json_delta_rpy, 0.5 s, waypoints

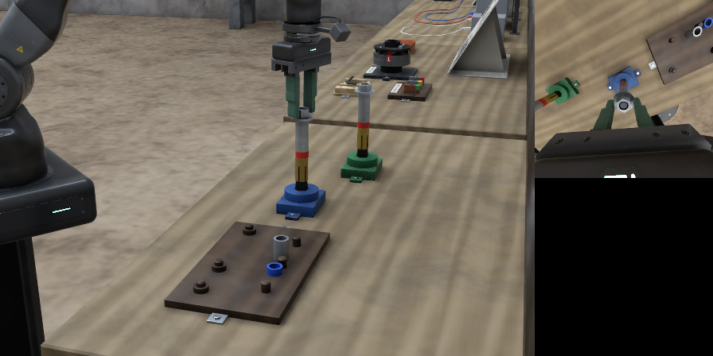R 382 443 191, 0 0 -100, 26 -97 0, 34. Camera 1432 -344 538, -78 53 -34, 56 83 -1

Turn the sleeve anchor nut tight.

{"arm": {"position": {"x": 0.1, "y": 0.1, "z": 0.2}, "rotation": {"roll": -0.1, "pitch": 0.0, "yaw": 0.0}, "grip": 0.00}}
